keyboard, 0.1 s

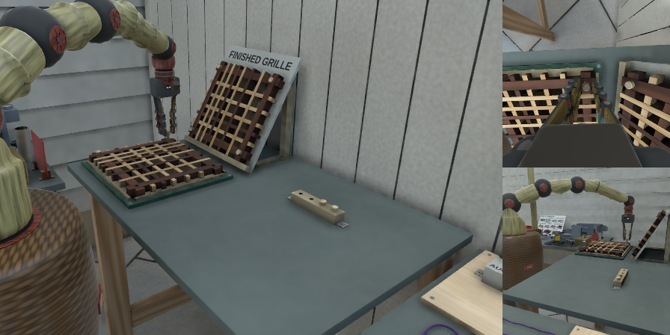R -284 453 1424, 0 100 -1, 78 0 62, 26. Base. Camera 1386, 1 39 92, 100 -2 0

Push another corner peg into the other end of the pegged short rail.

> a1 r5 i1
